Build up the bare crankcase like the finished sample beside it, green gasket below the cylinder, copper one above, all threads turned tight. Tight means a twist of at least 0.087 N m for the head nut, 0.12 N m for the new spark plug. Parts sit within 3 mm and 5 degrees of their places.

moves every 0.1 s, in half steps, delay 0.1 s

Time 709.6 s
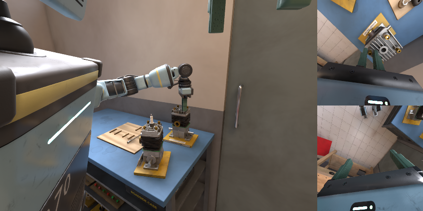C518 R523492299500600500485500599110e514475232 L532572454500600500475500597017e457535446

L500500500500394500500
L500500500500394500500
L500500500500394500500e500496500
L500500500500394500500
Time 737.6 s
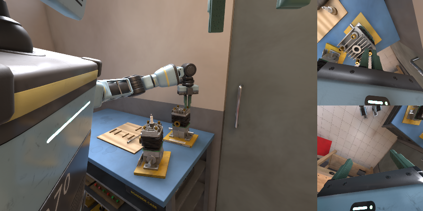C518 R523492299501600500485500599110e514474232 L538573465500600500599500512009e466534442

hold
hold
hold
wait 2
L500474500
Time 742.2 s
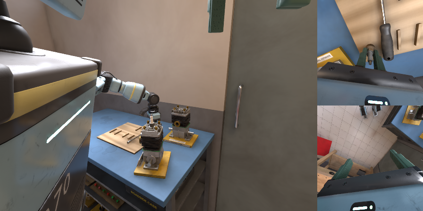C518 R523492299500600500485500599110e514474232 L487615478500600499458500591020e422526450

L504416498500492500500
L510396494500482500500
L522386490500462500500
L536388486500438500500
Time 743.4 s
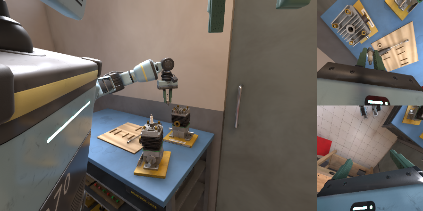C518 R523492299501600500485500599110e514474232 L512563469500600500404500471020e440530450

L556474479502406501500
L551486479501414498500e556500486
L544504484501426498500e536496491
L535520488500440500500e526500492
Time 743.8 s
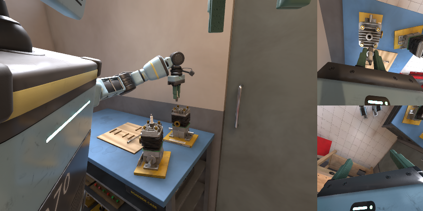C518 R523492299500600500485500599110e514475232 L525557464500600500453500412020e456531447

L520532493500464500500
L506540497501486498500
L500536500
L500524500
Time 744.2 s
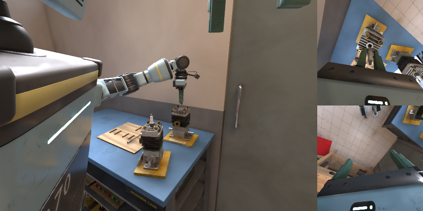C518 R523492299500600500485500599110e514475232 L529565463500600500474500403020e456533446

L500512500
hold
hold
hold
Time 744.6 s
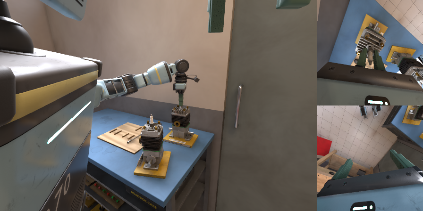C518 R523492299500600500485500599110e514474232 L529567463501600500474500403020e456534446

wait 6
L500504500
L500508500
L499508502
L499508502
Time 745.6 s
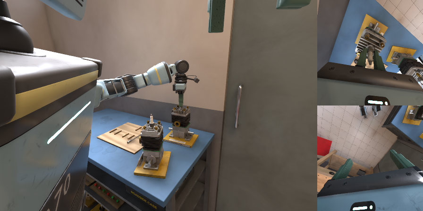C518 R523492299500600500485500599110e514475232 L529568463500600500474500403020e456534447

L500510500
L500510500
L500510500
L500508500
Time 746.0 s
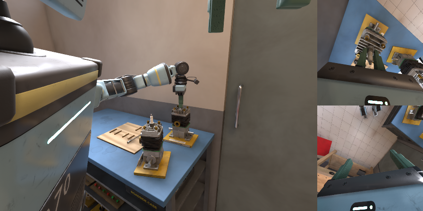C518 R523492299500600500485500599110e514475232 L529571463500600500474500403020e455535447

hold
hold
L500502500499546502500
L500502500499590502500
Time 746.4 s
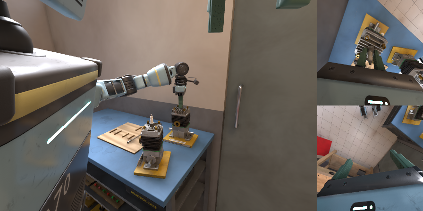C518 R523492299501600500485500599110e514475232 L529571463500600500461500408020e455535447

L501502498499606502500
L499502497499608502500
L499502497499610502500
L499502497499608502500e499492502
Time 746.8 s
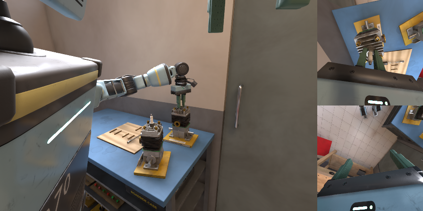C518 R523492299500600500485500599110e514475232 L529571463500600500407500464020e455535447

L499502497499608502500
L499502497499604502500
L499502497499580502500
L499502497499552502500
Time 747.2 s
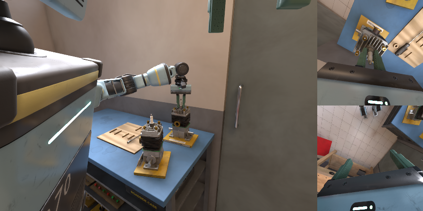C518 R523492299500600500485500599110e514475232 L529571463501600500406501535020e455534447

L499502497499538502500
L498502499499536502500
L498502499499536502500
L498502499499540502500
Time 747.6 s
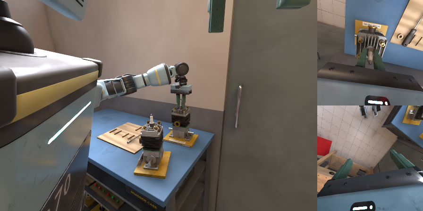C518 R523492299500600500485500599110e514475232 L529571463501600500420501560020e455534447

L498502499499566502500
L498502499499592502500e500492500
L498502499499606502500
L498502499499608502500
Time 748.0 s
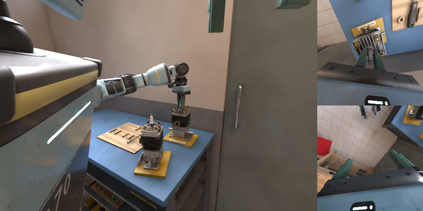C518 R523492299501600500485500599110e514474232 L529571463501600500471500596020e455533447

L498502499501608503500
L498502499501608503500
L498502499499610502500
L498500499499610502500
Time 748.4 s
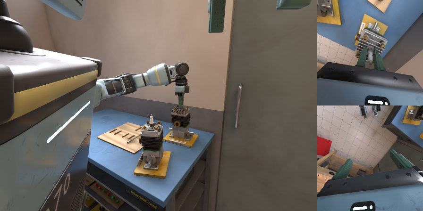C518 R523492299500600500485500599110e514474232 L529571463501600500550500587020e455533447

L498500499499608502500
L498500499499608502500e497492501
L498500499499608502500
L498500499499608502500
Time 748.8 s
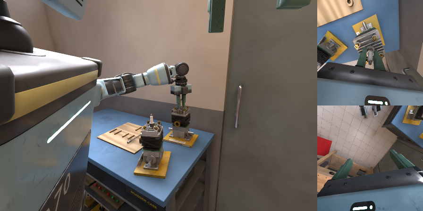C518 R523492299500600500485500599110e514474232 L529571463500600500597500523020e454532447

L498500499500608500500
L500500500500608500500
L500500500499610502500
L500500500500608500500
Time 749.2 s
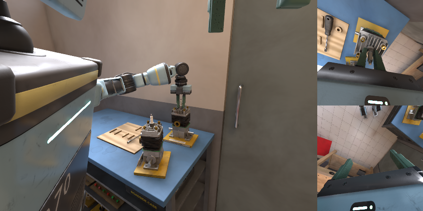C518 R523492299501600500485500599110e514474232 L529571463500600500583500444020e455532447

L500500500500608500500e499492502
L500500500499602502500
L500500500500564500500
hold
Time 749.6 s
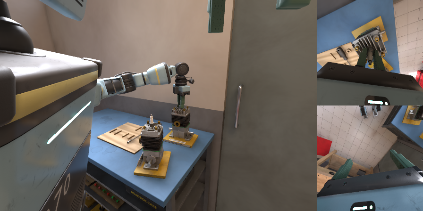C518 R523492299501600500485500599110e514475232 L529571463500600500530500405020e454531447

hold
L500500500500500500500
hold
L500500500500500500510
L500500500500500500509
hold
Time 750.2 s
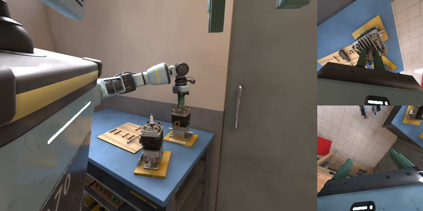C518 R523492299501600500485500599110e514475232 L529571463500600500529500404029e454531447

hold
L500500500500492500500
L500500500500456500500
L500500500500416500500
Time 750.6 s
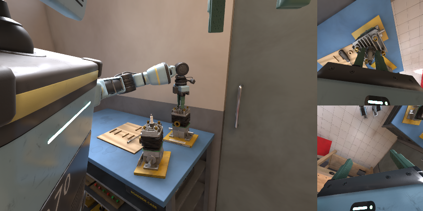C518 R523492299501600500485500599110e514475232 L529571463500600500535500406029e454531447

L500500500500396500500
L500500500502394501500
L500502500502394501500
L500500500500394500500e500496500
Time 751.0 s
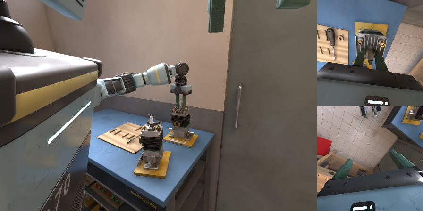C518 R523492299501600500485500599110e514475232 L529571463500600500590500457029e455532447

L500500500500394500500
L500500500500392500500
L500502500500392500500
L500498500502394501500
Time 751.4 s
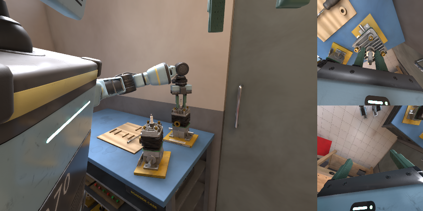C518 R523492299500600500485500599110e514474232 L529571463500600499594500535029e455532447

L501500498502394501500
L501502498500394500500
L500500500500394500500e497496501
L499500502500392500500
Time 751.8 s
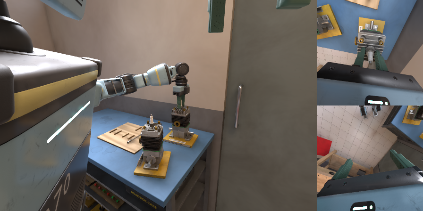C518 R523492299500600500485500599110e514474232 L529571463500600500540500592029e455533447

L500498500500392500500
L500500500502394501500
L500500500502394501500
L500500500501394498500
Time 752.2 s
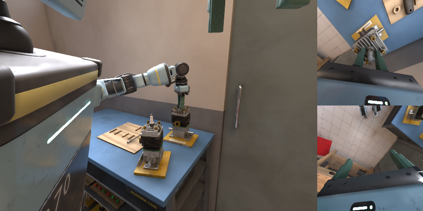C518 R523492299501600500485500599110e514474232 L529571463500600500461500592029e455533447

L500500500501394498500
L500500500500392500500e500498500
L500500500500394500500
L500500500500394500500
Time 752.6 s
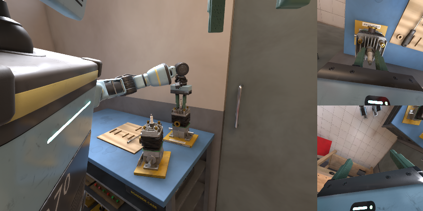C518 R523492299501600500485500599110e514474232 L529571463500600500407500536029e455533447

L500502500500394500500
L500500500500394500500
L500500500502392501500
L500500500502400501471e500498500
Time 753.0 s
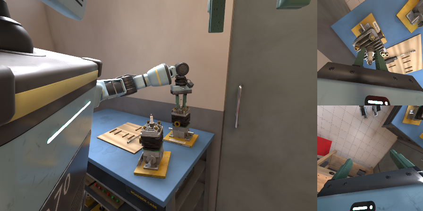C518 R523492299500600500485500599110e514474232 L529571463500600499409500458029e456535446

L500498500500438500500
L500498500500486500500
L500498500500540500500
L500498500500584500500
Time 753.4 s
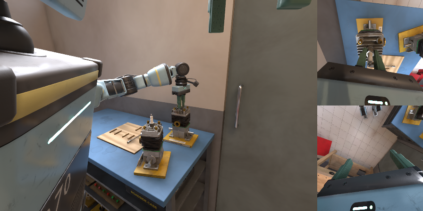C518 R523492299500600500485500599110e514475232 L529571463500600500430499429020e456534447

L500498500500604500500
L500496500498606499500
L500496500498606499500
L500496500500606500500
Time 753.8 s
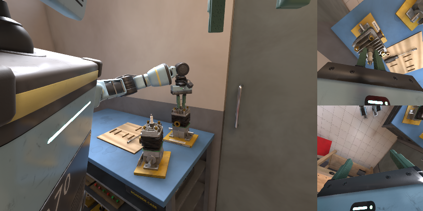C518 R523492299500600500485500599110e514475232 L529571463500600500400500501020e455534447

L500496500500606500500e502492501
L500496500498606499500
L502496501498606499500
L503496499499606502500
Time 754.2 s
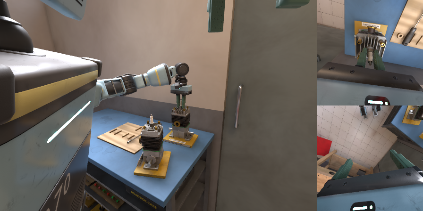C518 R523492299501600500485500599110e514474232 L529571463500600500431500572020e455533447

L503496499499606502500
L503496499498606499500e499492502
L501496498498606499500
L501496498500606500500
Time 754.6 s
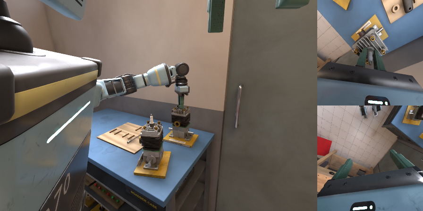C518 R523492299500600500485500599110e514475232 L529571463500600500504500600020e455533447

L501496498500606500500
L501496498497606501500
L501496498499606502500
L501496498500608500500e500492500
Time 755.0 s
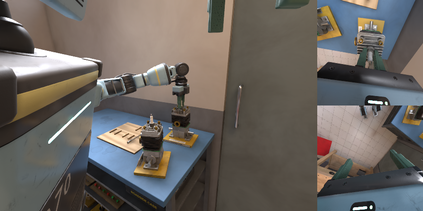C518 R523492299501600500485500599110e514475232 L529571463500600500574500567020e455533447

L501496498498608499500
L501496498499606502500
L501496498499606502500
L501496498498606499500
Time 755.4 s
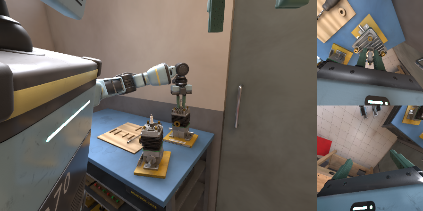C518 R523492299500600500485500599110e514474231 L529571463500600500600500493020e455532447

L501496498498606499500
L501496498499606502500
L501496498499606502500e500492500
L501496498498600499500
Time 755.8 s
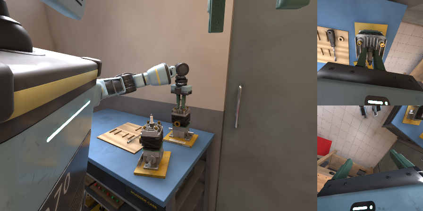C518 R523492299501600500485500599110e514474231 L529571463500600500564500424020e455531447

L501496498498562499500
hold
hold
L501496498500500500500
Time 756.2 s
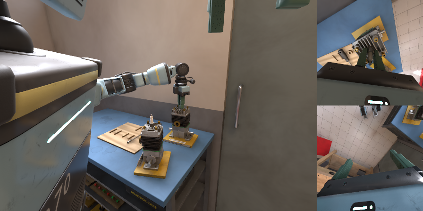C518 R523492299501600500485500599110e514474232 L529571463500600500532500405020e454531447

hold
L501496498500500500510
L501496498500500500509
L498498499
hold
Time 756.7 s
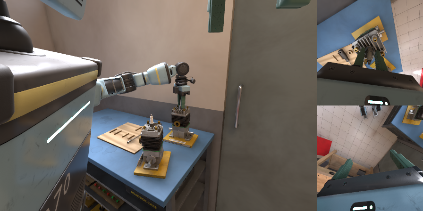C518 R523492299500600500485500599110e514474232 L529571463500600500531500405029e455531447

L499502502499492502500
L499500502500454500500
L500500500500414500500
L500500500500398500500
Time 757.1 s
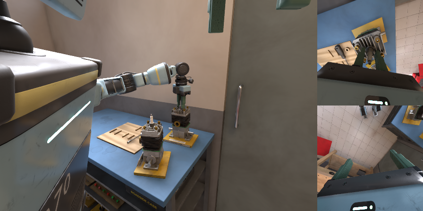C518 R523492299500600500485500599110e514474232 L529571463500600500561500421029e455531447

L500500500500394500500
L500500500502394501500e500496500
L500500500502394501500
L500498500501394498500
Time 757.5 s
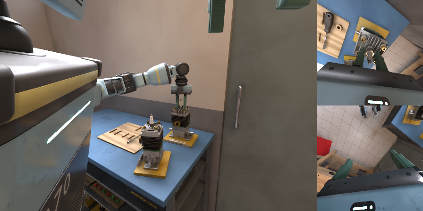C518 R523492299500600500485500599110e514474232 L529571463500600500599500489029e455531447

L500500500501394498500
L500500500500392500500
L500500500500394500500
L500500500500394500500
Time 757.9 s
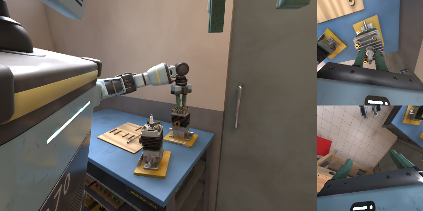C518 R523492299500600500485500599110e514474232 L529571463500600500577500564029e455532447

L501500498500392500500e500498500
L500500500500392500500
L500498500500394500500
L498500499500394500500
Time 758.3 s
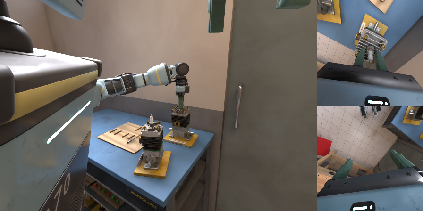C518 R523492299500600500485500599110e514474232 L529571463500600500507500600029e455533447

L500500500500394500500
L500500500502394501500
L500500500502394501500e503498499
L500500500500394500500
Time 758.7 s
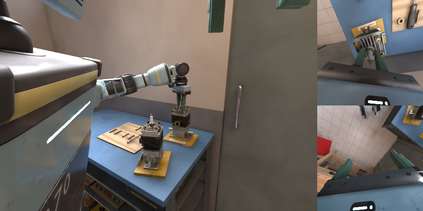C518 R523492299500600500485500599110e514474232 L529571463500600500434499575029e455533447

L499498502500392500500
L500502500500392500500
L500500500501394498500
L500500500501394498500
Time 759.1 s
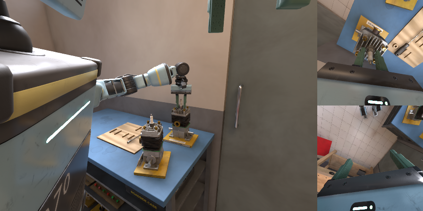C518 R523492299500600500485500599110e514474232 L529571463500600500400500504029e455534446

L500500500500392500500e500498500
L500500500500394500500
L500498500502402501471
L500502500502438501500
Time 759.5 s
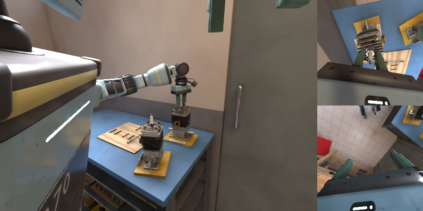C518 R523492299500600500485500599110e514474231 L529571463500600500427500432025e456534446

L500502500500486500500
L500502500498542499500
L500502500498584499500
L500502500500602500500
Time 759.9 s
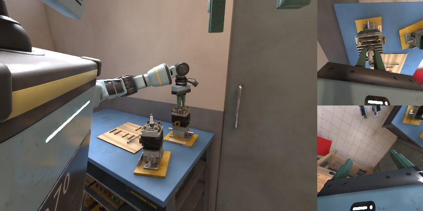C518 R523492299500600500485500599110e514474231 L529571463500600500413500450020e456535446

L500502500500606500500e496492502
L500502500498606499500
L500502500500608500500
L500502500499608502500
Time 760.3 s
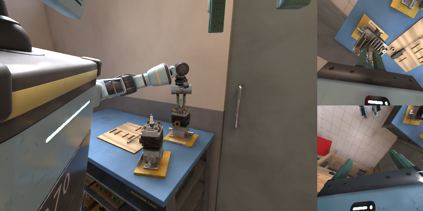C518 R523492299500600500485500599110e514474231 L529571463500600500404500528020e455534447

L502502501497606501500
L502502501498606499500
L502502501500606500500
L503502499500606500500e499492502
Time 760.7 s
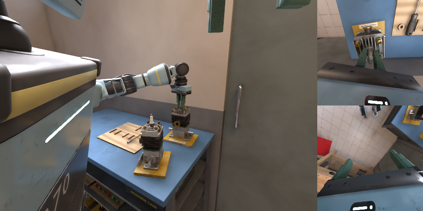C518 R523492299501600500485500599110e514474231 L529571463500600500453500588020e455534447

L503502499498606499500
L503502499497606501500
L503502499499606502500
L503500499499606502500
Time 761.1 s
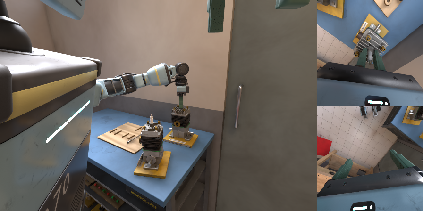C518 R523492299501600500485500599110e514474232 L529571463500600500530500595020e455532447

L501500498497606501500
L501500498498606499500
L501500498497606501500
L501500498499606502500e502492501
